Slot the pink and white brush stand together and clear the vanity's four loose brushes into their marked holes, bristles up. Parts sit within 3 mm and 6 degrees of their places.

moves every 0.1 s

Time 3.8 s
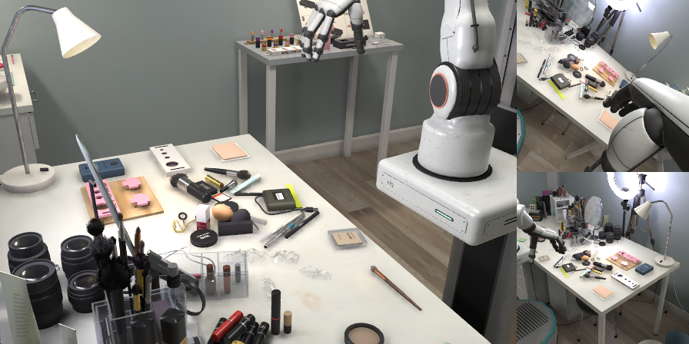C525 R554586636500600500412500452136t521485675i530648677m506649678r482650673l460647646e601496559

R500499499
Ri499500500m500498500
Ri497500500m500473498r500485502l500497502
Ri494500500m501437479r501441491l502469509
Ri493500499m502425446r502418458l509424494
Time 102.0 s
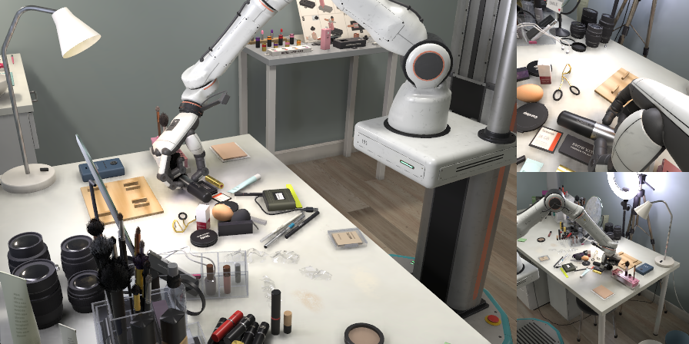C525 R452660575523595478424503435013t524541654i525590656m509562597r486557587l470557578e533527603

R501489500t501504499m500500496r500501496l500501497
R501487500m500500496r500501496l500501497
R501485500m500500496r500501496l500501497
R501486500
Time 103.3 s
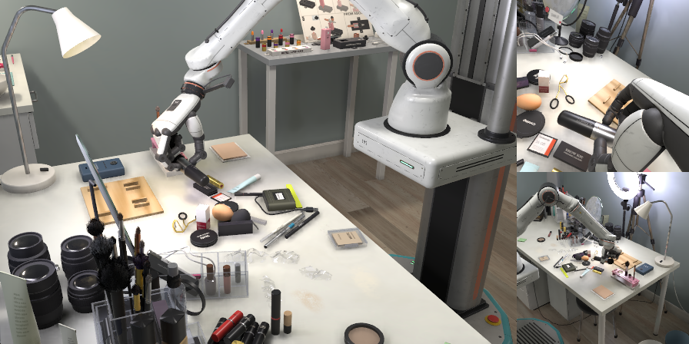C525 R451647577512598483425497434014t524542655i525591656m509564588r485561579l469560572e541518602

R497478514509495522500
R498478515511496523500
R499474515513496523500
R499471513513495522500
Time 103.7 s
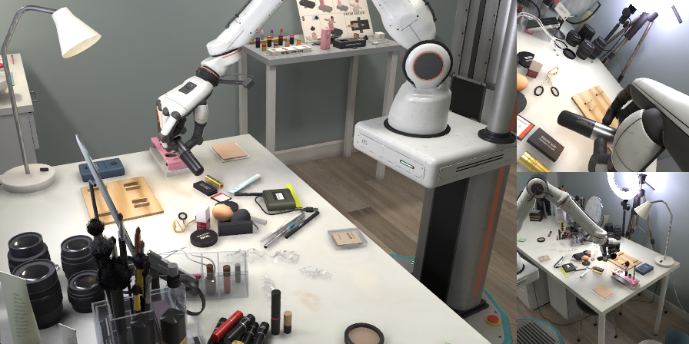C525 R447636584479598498433484427014t524542655i525591656m509564588r485561579l469560572e553507601

R499471513512495521500
R497472514513496521500
R496477517514497520500
R495482519514497519500
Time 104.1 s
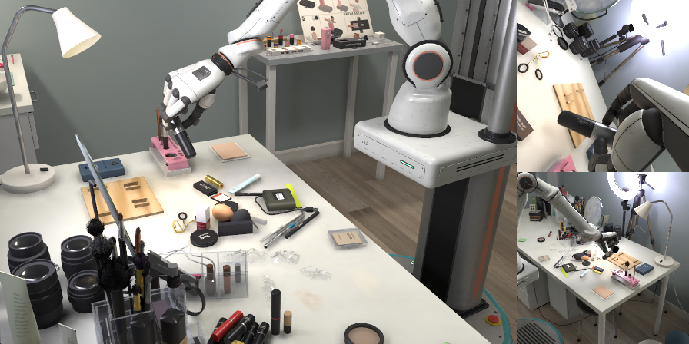C525 R444624591450585514443480420014t524542655i525591656m509564588r485561579l469560572e564501600

R494488521516497519500
R492493521517497520500
R491499520518497519500
R490504519519497518500
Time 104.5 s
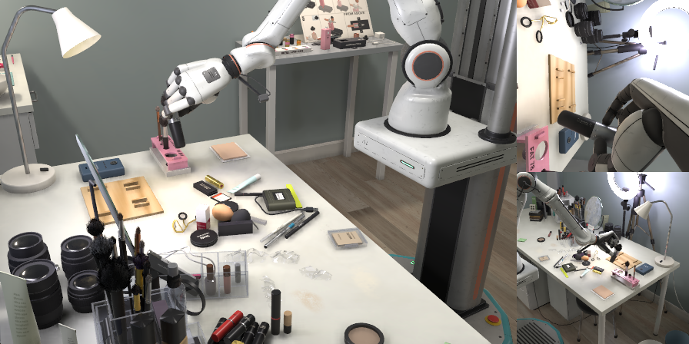C525 R440620601428562529452485413014t524542655i525591656m509564588r485561579l469560572e564501601

R491510517519498517500
R493514517518499515500
R496516513514500511500
R498515508509500507500
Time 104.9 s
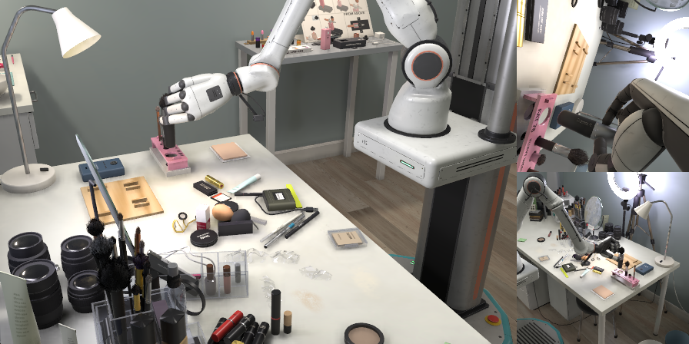C525 R436624609416537540456498410014t524542655i525591656m509564588r485561579l469560572e554507603

R500510503
hold
hold
hold
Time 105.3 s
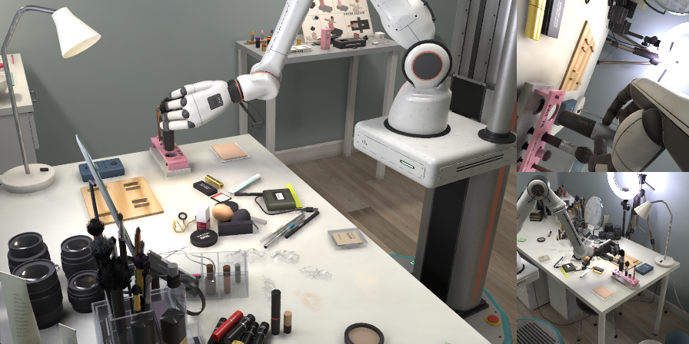C525 R436627610415533542456500410014t524542655i525591656m509564588r485561579l469560572e551510604

R502502499500501499500
R503504499499501498500
R503507499
R502509500
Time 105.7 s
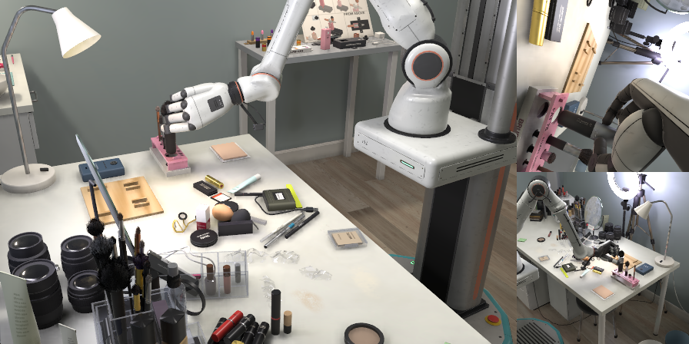C525 R436629609416535542455500411014t524542655i525591656m509564588r485561579l469560572e550510604

R501512500
R501513500
R501513500
R501513500
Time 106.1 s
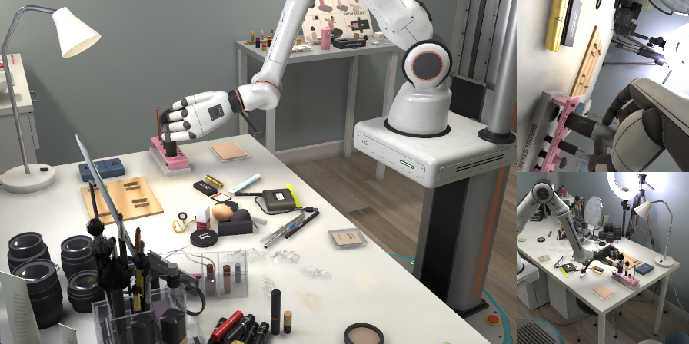C525 R436635609416535542455500411014t524542655i525591656m509564588r485561579l469560572e546514605

R501511500
R501510500
R501508500
R501506500
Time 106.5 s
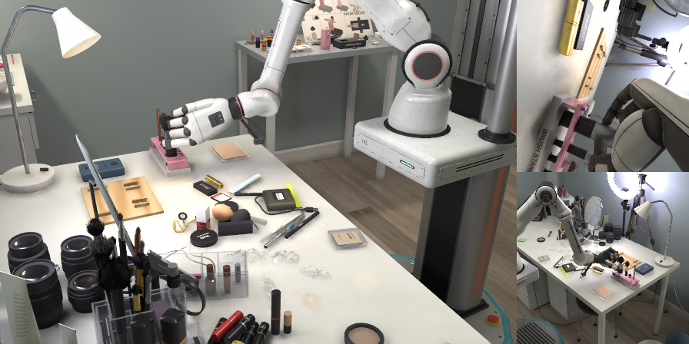C525 R436640609416535542455500411014t524542655i525591656m509564588r485561579l469560572e542517605

hold
hold
hold
hold
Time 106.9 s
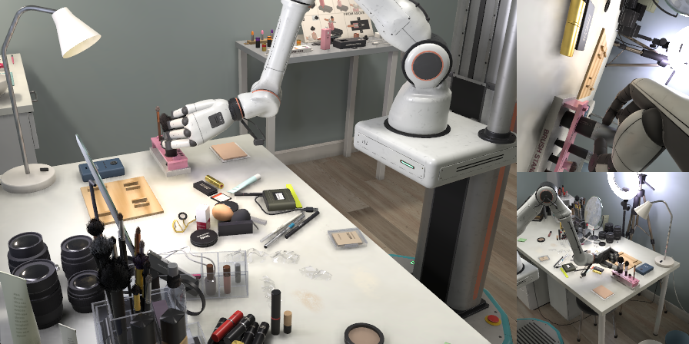C525 R436640609416535542455500411014t524542655i525591656m509564588r485561579l469560572e542517605

hold
Rt501504498i500497500
Rt500501499i500499500
Rt500499500i500501500
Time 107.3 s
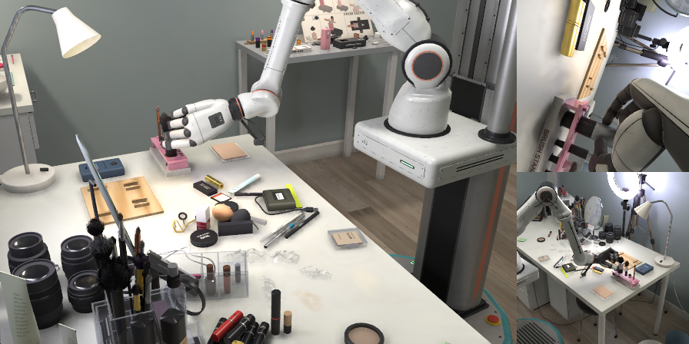C525 R436640609416535542455500411014t524542654i524591657m509564588r485561579l469560572e542517605

Rt500498500
Rt500498500i500502499
Rt500497500i500503499
Rt499495500i499505500m500499502r500499501l500499501
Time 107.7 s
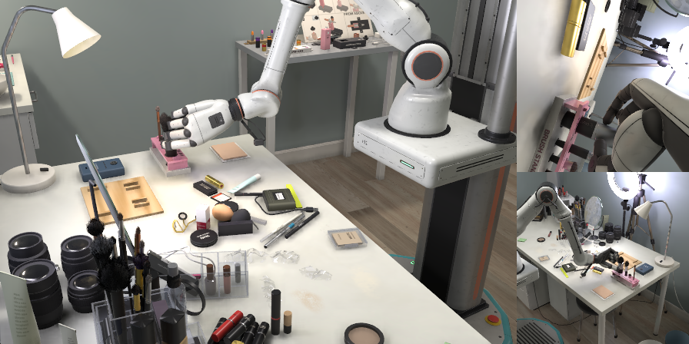C525 R436640609416535542455500411019t523539654i524594655m509564589r485561579l469560572e542518605

Rt499492501i499507501m500499508r500498506l501498505
Rm500497510r500498505l502496506
Rt500497500m500498510r500498509l501498507
Ri500501500m500500508l500499504
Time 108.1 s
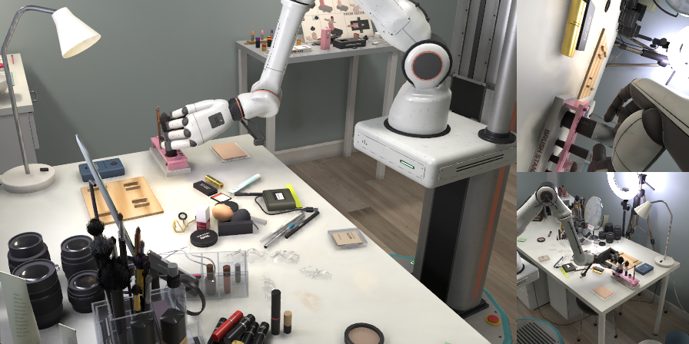C525 R436640609416535542455500411027t523532655i523600656m509561601r486557588l469556579e542518605

Ri500501500r500499506
Rm500501503r500500503l501500502
Rr500500503l501500502
Rl501500502
Rl500500503
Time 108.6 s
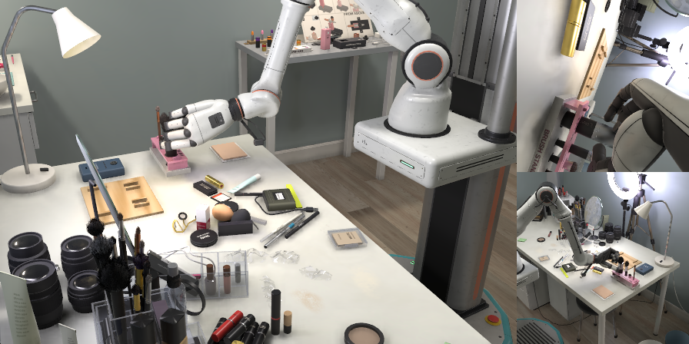C525 R436640609416535542455500411028t523532655i523601656m509562605r486557594l470556582e542518605

R501499499
R507499497
R515499493
R521497490l501500500
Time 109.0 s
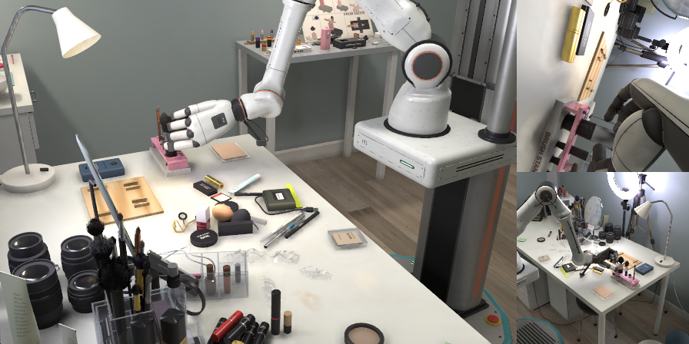C525 R439640608416536542455500411028t523532655i523601656m509562605r486557594l469556585e543517605

R525493487
R530486485
R532479485
R531477486
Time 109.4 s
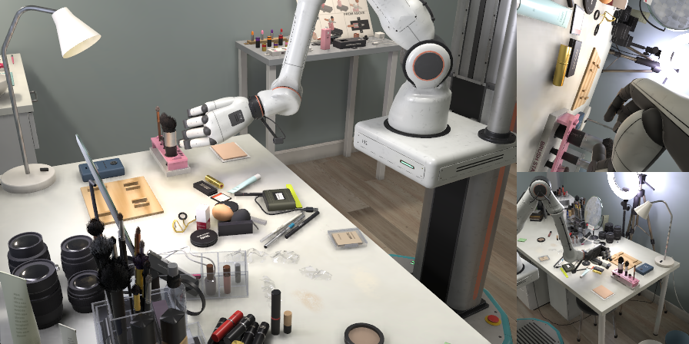C525 R452635602416535542455500411028t523532655i523601656m509562605r486557594l470556585e550510601

R527479487
R520484490
R513490494
R506495497
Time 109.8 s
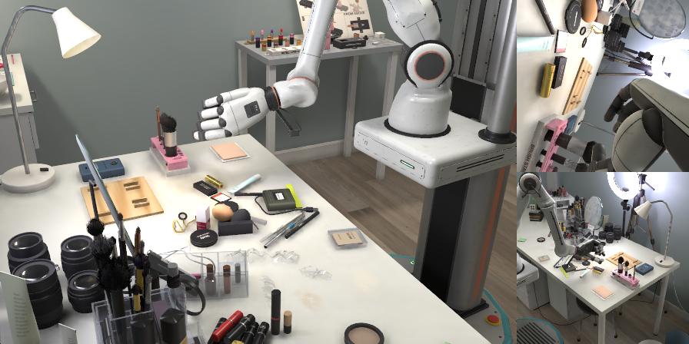C525 R461628597416535542455500411028t523532655i523601656m509562605r486557594l470556585e560503598

hold
hold
hold
hold
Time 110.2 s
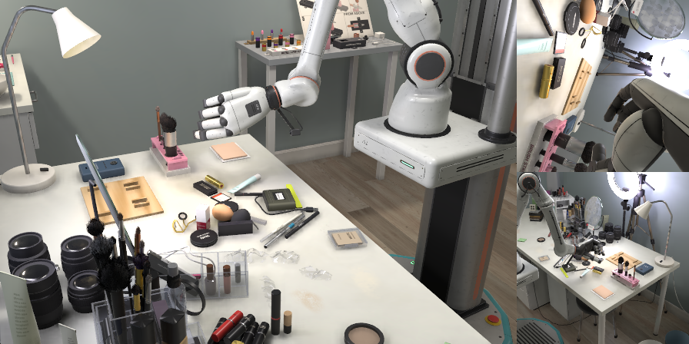C525 R461628597416535542455500411028t523532655i523601656m509562605r486557594l470556585e560503597

hold
hold
hold
hold
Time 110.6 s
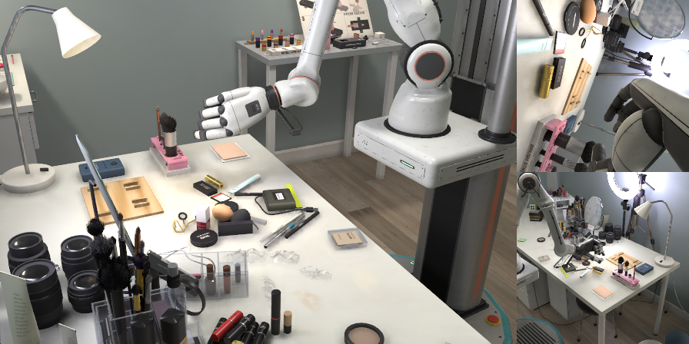C525 R461628597416535542455500411028t523532655i523601656m509562605r486557594l470556585e560503597

done
